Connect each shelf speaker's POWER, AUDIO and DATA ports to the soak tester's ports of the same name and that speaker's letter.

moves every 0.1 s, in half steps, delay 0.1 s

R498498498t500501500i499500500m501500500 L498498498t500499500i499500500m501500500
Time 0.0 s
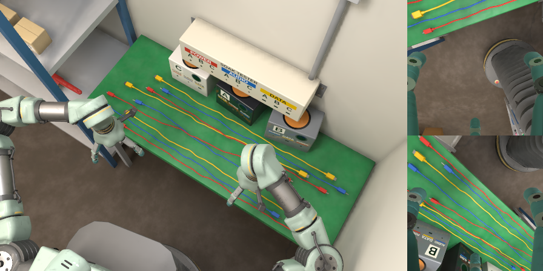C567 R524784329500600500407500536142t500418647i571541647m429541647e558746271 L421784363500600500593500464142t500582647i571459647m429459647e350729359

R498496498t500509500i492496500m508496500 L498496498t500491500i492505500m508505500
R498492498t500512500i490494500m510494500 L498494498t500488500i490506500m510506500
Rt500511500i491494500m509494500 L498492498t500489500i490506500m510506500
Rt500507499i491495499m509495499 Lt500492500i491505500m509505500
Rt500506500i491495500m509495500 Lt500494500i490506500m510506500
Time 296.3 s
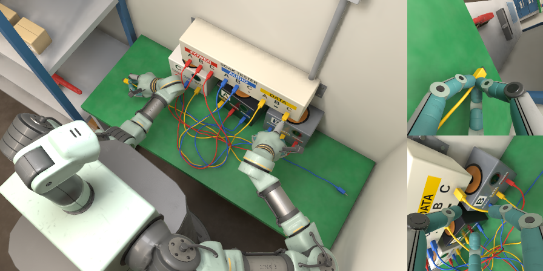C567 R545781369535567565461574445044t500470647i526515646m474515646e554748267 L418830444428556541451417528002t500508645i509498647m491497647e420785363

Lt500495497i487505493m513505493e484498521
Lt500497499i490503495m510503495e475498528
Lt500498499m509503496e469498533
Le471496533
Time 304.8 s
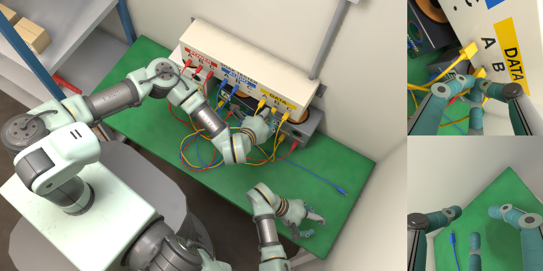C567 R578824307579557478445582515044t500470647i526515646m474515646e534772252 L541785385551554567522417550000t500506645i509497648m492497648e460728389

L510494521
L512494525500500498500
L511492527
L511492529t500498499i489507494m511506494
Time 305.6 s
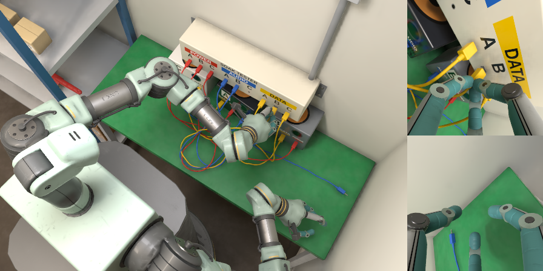C567 R578824308579557478445582515044t500470647i526515646m474515646e534772253 L542786386551556565524418552001t500505645i509495648m492495648e460728389

hold
hold
hold
hold
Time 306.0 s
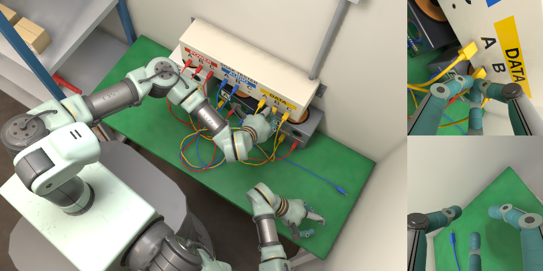C567 R578824307579557478445582515044t500470647i526515646m474515646e534772253 L541786386551556565523418552000t500505645i509495648m492496648e460728389

hold
L501492510496504502500
L504488518487508507500
L507482527485510509500
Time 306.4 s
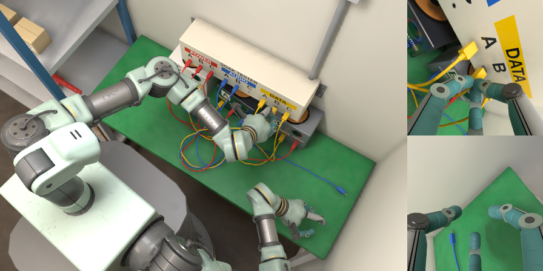C567 R578824307579557478445582515044t500470647i526515646m474515646e534772253 L541786386551557564525419553001t500505645i509495648m492496648e460728390

L509482531485508509500
L513484531
L513486531
L513488533
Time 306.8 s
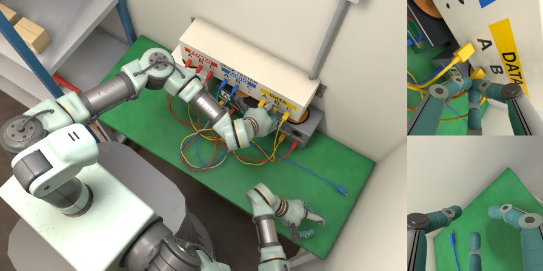C567 R578823307579557478445582515044t500470647i526515646m474515646e534772253 L542784387551566556532426559003t500504644i508491649m491493649e458723394

L511490533
L511492533m512509493
L511494533
L511498533504498496500
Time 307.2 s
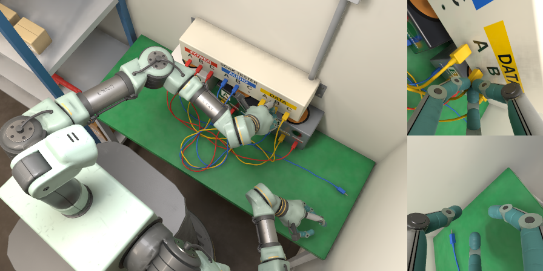C567 R578823307579557478445582515044t500470647i526515646m474515646e534772253 L543783388551567555533426559005t500504644i509488649m491490649e458722394

L513498533
hold
L513496535
hold
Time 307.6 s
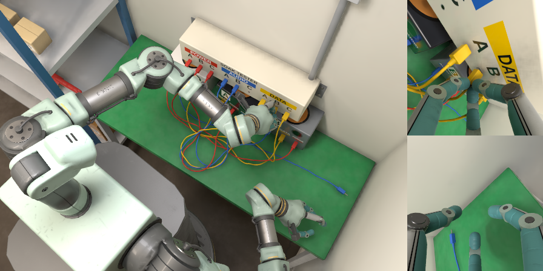C567 R578823307579557478445582515044t500470647i526515646m474515646e534772253 L543783388551567554533427560006t500504644i509487649m491490649e458722394

hold
hold
L506494521504498496500m512511493
L501494510504500498500t500503501i492512494m509509494
L499494508502500498500t500509502i500507496m500504496
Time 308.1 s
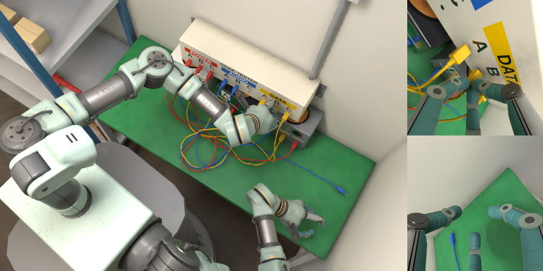C567 R578823307579557478445582515044t500470647i526515646m474515646e534772253 L543783388551567554533427560006t500505644i509488649m491490649e458722394

Lt500514502i506501497m493500497
Lt500512501i507500498m492499498
L498494504504498496500i507500500m492500500
L494498497513496495500i505501500m493501500
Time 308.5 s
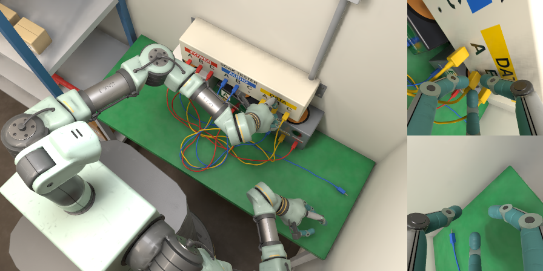C567 R578824308579557478445582515044t500470647i526515646m474515646e534772253 L543783389551567554533427560020t500518646i514489646m487488646e457722395

L493502493523496492500i502502500m494503500
L491508489529494489500m498501500
L491508491535494487500m501500500
L491510491538492485500
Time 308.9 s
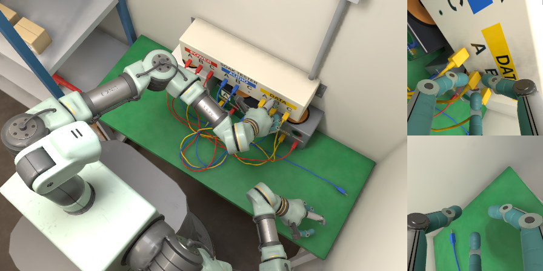C567 R578824308579557478445582515044t500470647i526515646m474515646e534772252 L543784389553557563528418551025t500519646i517490646m481490646e459724392

L491510493540492486500
L493514491542492484500i500499501
L493514493542492484500
L495512493531494489500
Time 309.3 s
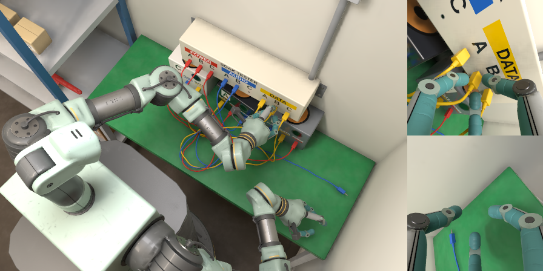C567 R578824307579557478445582515044t500470647i526515646m474515646e534772252 L542786388553534578518406529024t500519646i517491647m482490646e462735383

hold
Li500499500m500500501
hold
hold
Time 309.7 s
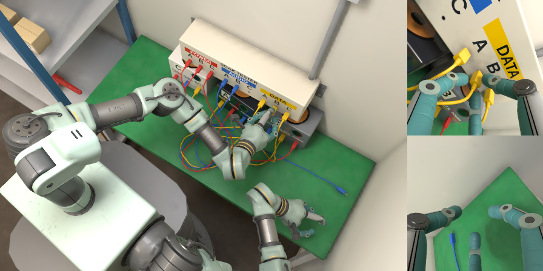C567 R578824308579557478445582515044t500470647i526515646m474515646e534772252 L542787387553527581515404522024t500519646i517490647m482490647e462738380

hold
hold
L496496498
hold
L494496499i501499500
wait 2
L496496500
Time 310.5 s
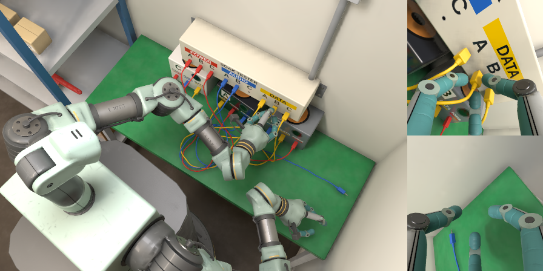C567 R578824307579557478445582515044t500470647i526515646m474515646e534772252 L541786387553527581515404522024t500519646i517490647m482490647e462739380

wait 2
Lt500496501i496503500m505503500
L498498502
L498500504t500495500i496503500m505503500
Lt500494500i495503500m505503500
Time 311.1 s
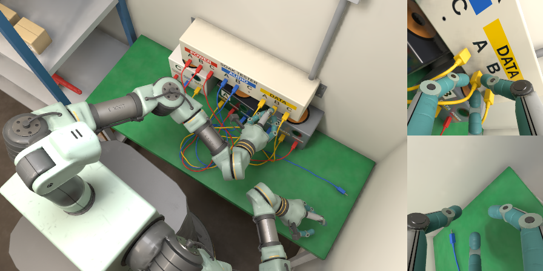C567 R578824307579557478445582515044t500470647i526515646m474515646e534772252 L541787387553527581515404522017t500516647i514492647m486492647e462739380

Lt500494500i495503500m501500500
Lt500495500i495503500m500500499
L498496504t500495497i493504496m509505496
L500496504t500493496i491505495m512507495
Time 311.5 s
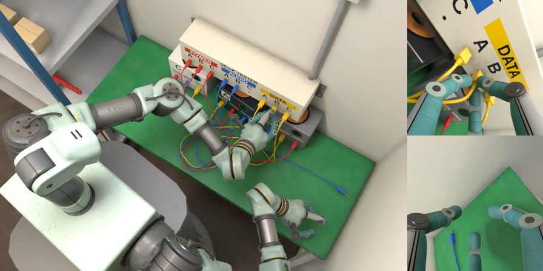C567 R578824307579557478445582515044t500470647i526515646m474515646e534772252 L541787387553527581515404522011t500511647i511493648m487492647e462739380

L501494506
L501490506
L501486508
L501486508
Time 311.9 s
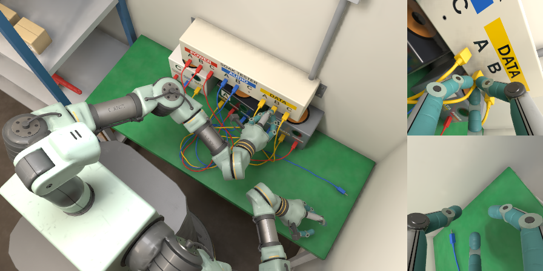C567 R578824307579557478445582515044t500470647i526515646m474515646e534772253 L542787387553527580515404523006t500509646i510494647m490493647e462738380

L503486510i491506495m509507495
Lt500494497i490507494m510508494
Lt500494497i489507493m511508493
L501492510t500494497i488508493m512508493
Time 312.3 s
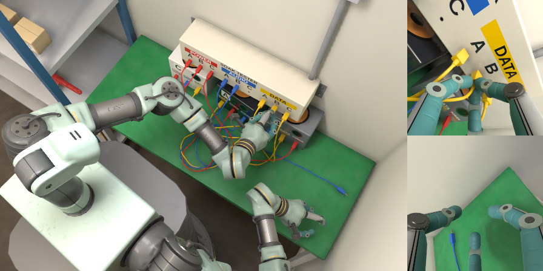C567 R578824307579557478445582515044t500470647i526515646m474515646e534772253 L542786387553528580515404523005t500506645i510493647m490493647e462738380

Li487508492m514509492
Lt500495497i485509491m515510491
Lt500494497
Lt500493496i483510489m517511489
hold
L503492514t500491495i481511488m519512488
L504492516i480512487m520512487
L506492519t500490494i479512486m521513486
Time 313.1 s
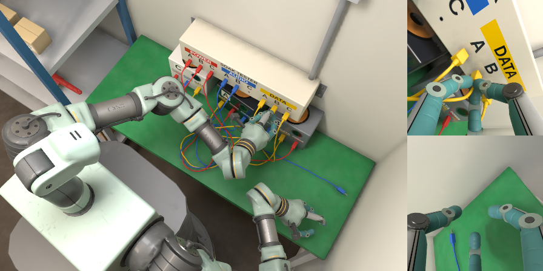C567 R578824307579557478445582515044t500470647i526515646m474515646e534772253 L542786387553528580516404523003t500505644i510493647m490493647e462738381

Lt500489494i478513485m522514485
L504492516t500489493i477514484m522514484
Lt500488493i477514483m523515483
hold
Lt500489493i477514484
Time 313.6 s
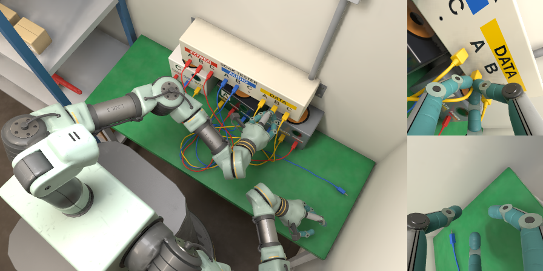C567 R578824307579557478445582515044t500470647i526515646m474515646e534772253 L542786387553528580516404523003t500504644i510493647m490493647e462737380

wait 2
R509496515 L499492508t500492495i481512486m519513486
R521494532 L494492499t500505500i494505494m506505494
R539492556 L492490497t500520503i510495499m490496499
R551492575 L491490493t500525503i516492500m484492500
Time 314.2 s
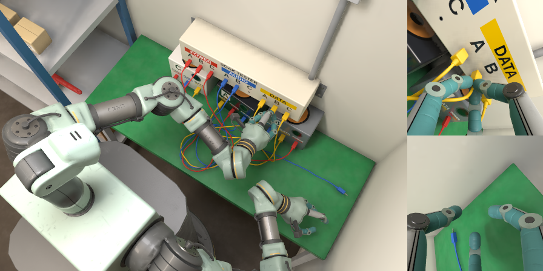C567 R580824310579557478445582515044t500470647i526515646m474515646e534772255 L542786387553528580515404523005t500507643i511493646m490493646e462738380

R564494590 L482484482t500521503i518490502m482491501
R569502599 L467482471t500509501m490494501
R569514595 L443482470498498502500i508495500m495497500
R560524584 L418486480496496502500i505497500
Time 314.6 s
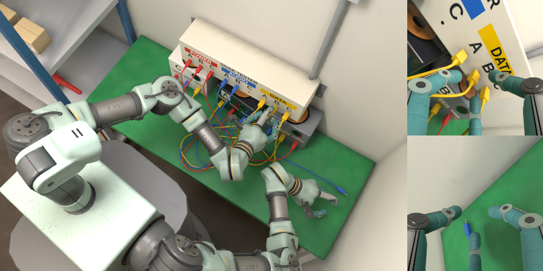C567 R591824325579557478445582515044t500470647i526515646m474515646e537770269 L539783385553527581515404522045t500530647i527484647m474485647e461739381

R546528565 L394494498496494502500i501500500m501500500e435546546
R532524547 L376504514494494501500i498502500m501500500
R516514526 L367512525494494503500i497502500
L365516529494492503500
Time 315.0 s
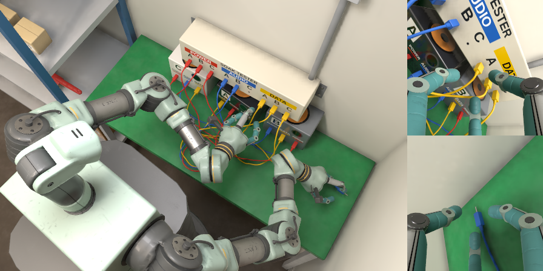C567 R600829337579557478445582515044t500470647i526515646m474515646e537767287 L519784385550531581516405527046t500530647i528484646m474484646e447749391

L367516529494492503500i498501500
L367516527496492504500
R498496498 L367516529496492504500e371560526
L367520529494492503500e362560517
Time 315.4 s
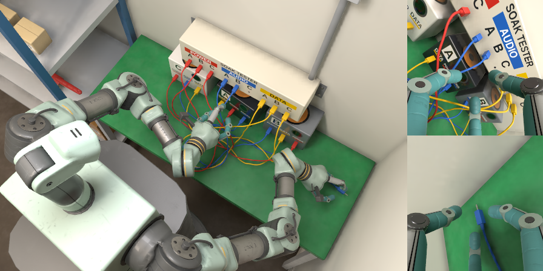C567 R600830337579557478445582515044t500470647i526515646m474515646e537766288 L497787390546535582517406531045t500530647i526485646m474484646e426761396

L366522531494492501500e355554508
L367524529494492501500e353544504
L367526529496492504500e359526507
L369530528494494503500e370504514
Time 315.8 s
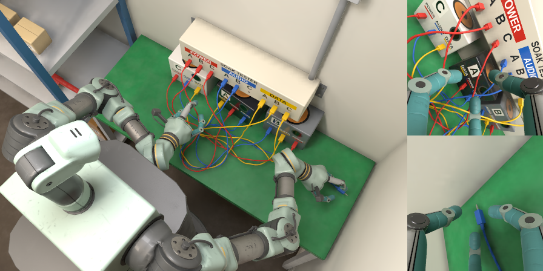C567 R600830337579557478445582515044t500470647i526515646m474515646e537766288 L474791395542539582517408536045t500530647i526485646m474484646e401769397

L371536526494494503500e381486521
L375540524494492503500e391474524
L385540521494492503500e408468521
L398538518494492503500
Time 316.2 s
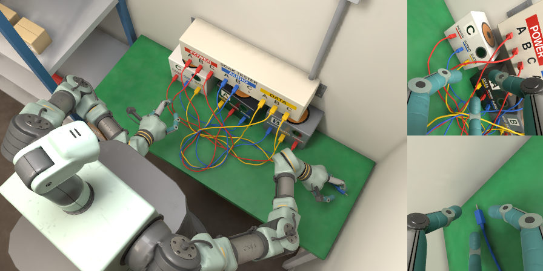C567 R600830337579557478445582515044t500470647i526515646m474515646e537767288 L454798400538543582518410540045t500530647i526485646m474484646e382766401

L420534513
L441526506496496502500
L466516503
hold
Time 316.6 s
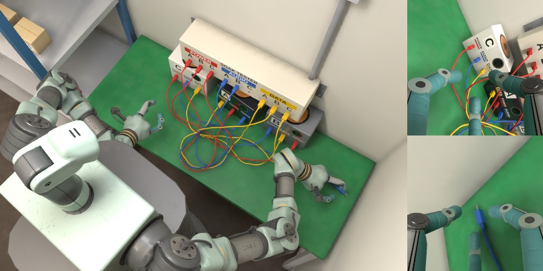C567 R600829337579557478445582515044t500470647i526515646m474515646e537766288 L442803402535546582517411542045t500530647i526485646m474484646e373762402

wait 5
R498498496 L500498498
R498498496500502500500
hold
hold
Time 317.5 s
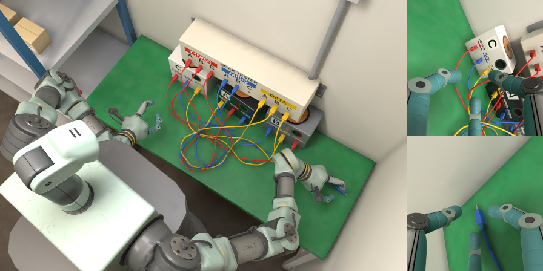C567 R600830337579557478445582515044t500470647i526515646m474515646e537767288 L442804402535546582517411543045t500530647i526485646m474484646e373762402

hold
R512506501500498500500t500505500i496498500m503498500
R526514504500496500500
R531522507t500505500i496498500m503498500
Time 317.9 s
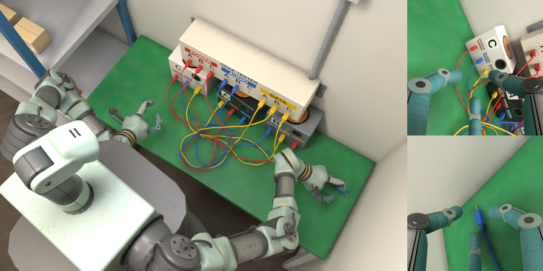C567 R601830337579557478445582515040t500472647i525514647m475514646e537766288 L442804402535546582517411543045t500530647i526485646m474484646e373762402

R527524507500496500500t500504500i496498500m504498500
R520522506502496500500i496498500
R514518499t500501500i499500500m501500500
R506512499t500504499i496498499m504498499
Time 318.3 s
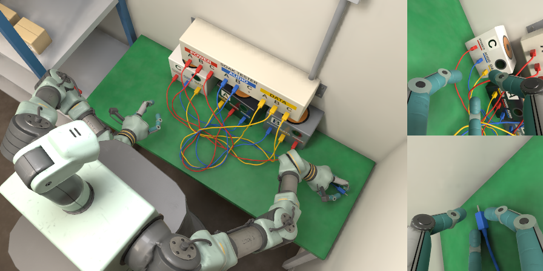C567 R606835338579557479444582514031t500477647i520512647m479512646e536765294 L442804402535546582517411543045t500530647i526485646m474484646e373762402

R502508498t500501500i499500500m502499500
Rt500503499i495498499m503499499
R498504496t500499500i500502500m500501501
Ri501503501
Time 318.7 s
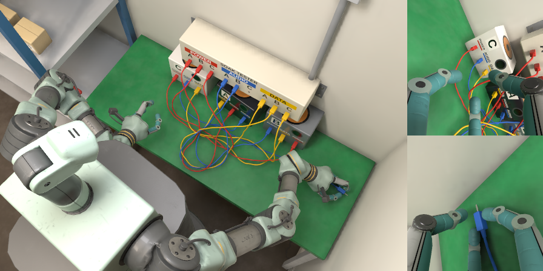C567 R606836339579557480444582514025t500479646i518508646m481509645e535765295 L442804402535546582517411543045t500530647i526485646m474484646e373762402

Rm499503502
hold
Ri502505501m499504502
R501504494t500504500i497501501m503500501
R501508492498502500500i497500501
R501508490t500504501i496500501m504500501
Rt500504500i496500500m505500500
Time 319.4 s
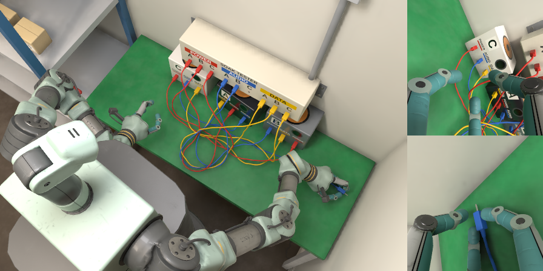C567 R606837339580557480445582514020t500482646i516506646m483506646e535765296 L442804402535546582517411543045t500530647i526485646m474484646e373762402

Rt500505500i495501500m505501500
Rt500505500i496501501m506500500
Rt500505500i500503501m501503500
Rt500505500
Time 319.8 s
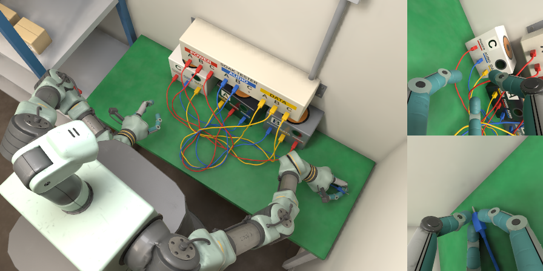C567 R606837338580557479445582514012t500487647i514504646m486504647e535765296 L442804402535546582517411543045t500530647i526485646m474484646e373762402

R499504494t500505500
Rt500505500
Rt500502498i496501499m505501499
Rt500504497i492498497m509499497
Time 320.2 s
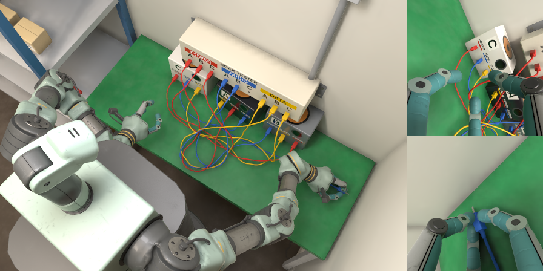C567 R607837338580557479445582514010t500491647i513505646m486505646e535765297 L442804402535546582517411543045t500530647i526485646m474484646e373762402

R499500494t500506495i490497495m511497495
R498492496
R498480496t500506497i491498496m510498496
R498468496
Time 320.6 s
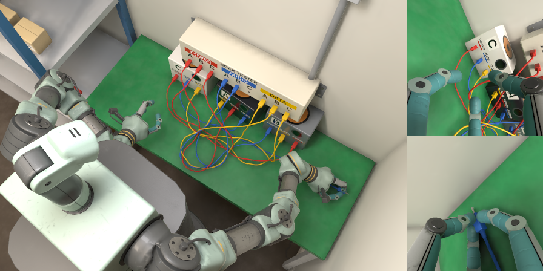C567 R607837338579557479445582514007t500493645i512504645m487505645e535765296 L442804402535546582517411543045t500530647i526485646m474484646e373762402

R498460496i490497496
R498460496m509496495
R498466498t500503499
R498478498i489497495
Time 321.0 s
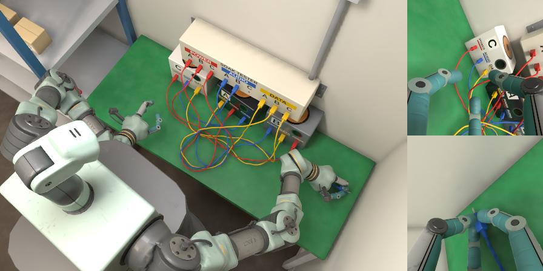C567 R607831338579557479445582514006t500494645i513505646m488505645e538764291 L442804402535546582517411543045t500530647i526485646m474484646e373762402

Rm509496496
hold
hold
hold
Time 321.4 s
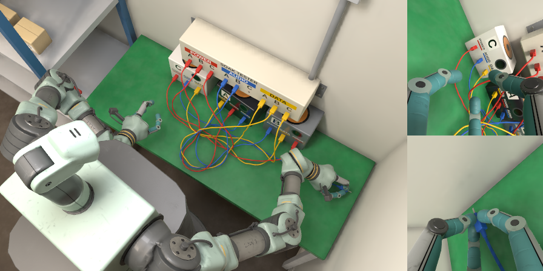C567 R607830338579557479445582514006t500494645i512505646m487505646e538764291 L442804402535546582517411543045t500530647i526485646m474484646e373762402

R488484501500494500500t500504497i488496493m511495494e509494489
R475468506500488500500t500505497i486495492m513494493e515494469
R457448510500480500500i485495492e521496450
R440434514502474498500e520498440
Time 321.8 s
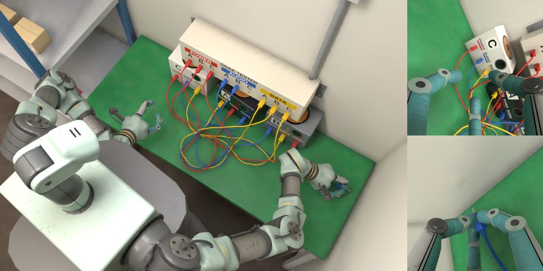C567 R604826339580557484444582511006t500494645i512505646m488505645e540764286 L442804402535546582517411543045t500530647i526485646m474484646e373762402

R426420521502468498500m513495493
R417410526502464496500
R410408534500462496500
R406408537500460496500
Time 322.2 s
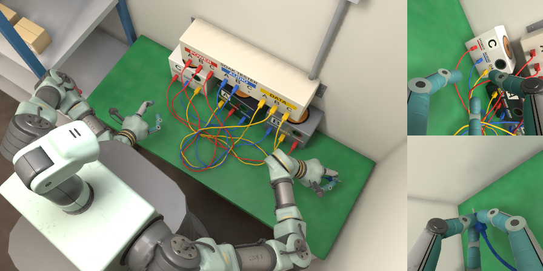C567 R593814343583556498444583502005t500494645i512505646m488505645e543763277 L442804402535546582517411543045t500530647i526485646m474484646e373762402

R404412541500458498500
R403414543502458498500
R405418547502458498500i485495492
R403422549502458496500e509490513
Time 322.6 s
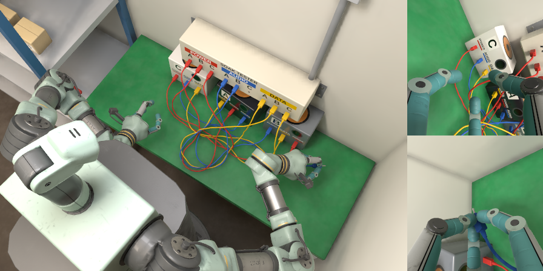C567 R577800351581555518446583489005t500494645i512505646m488505645e544762272 L442804402535546582517411543045t500530647i526485646m474484646e373762402

R403424553502458496500e508490523
R400428555502458496500e505490531
R400430559500458498500m514495493
R402432559500460498500i484496491
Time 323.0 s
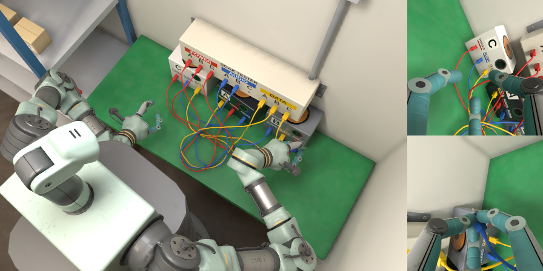C567 R558786362574553540452585476005t500494645i512505646m488505645e545761275 L442804402535546582517411543045t500530647i526485646m474484646e373762402

R400438561500458498500
R400440563502458498500t500504498
R398444563502456496500
R397448565502456496500
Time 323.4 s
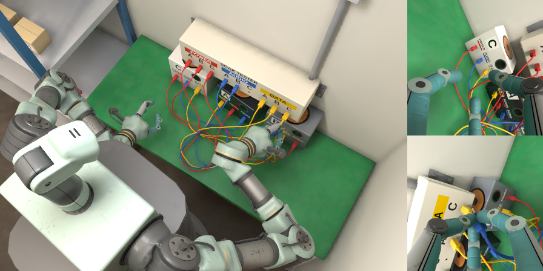C567 R541776373563552557460585466005t500494645i512505645m488505645e545759284 L442804402535546582517411543045t500530647i526485646m474484646e373762402

R395460566502454498500
R397476569502454498500
R407512567502456498500
R423544565502460498500
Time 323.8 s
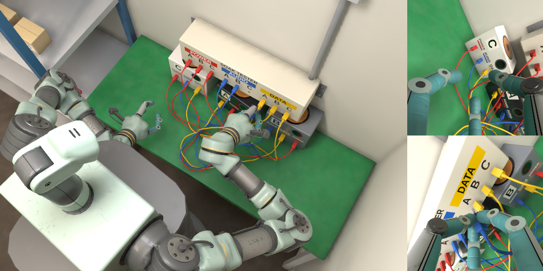C567 R526772384549551571470586459005t500494645i512505645m488505645e544757291 L442804402535546582517411543045t500530647i526485646m474484646e373762402

R454564564502468498500e502484526
R480562564502476498500
R503548557
R514530544500492500500
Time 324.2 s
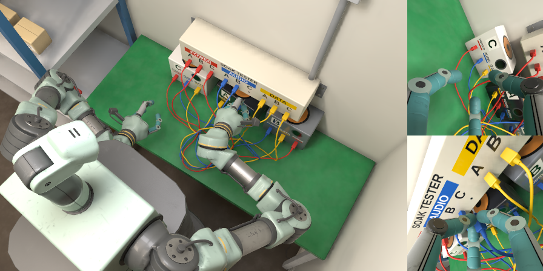C567 R518783397536549579480587455005t500494645i512505645m488505645e543755298 L442804402535546582517411543045t500530647i526485646m474484646e373763402

R514514525
hold
Rt500503499i483496491
hold
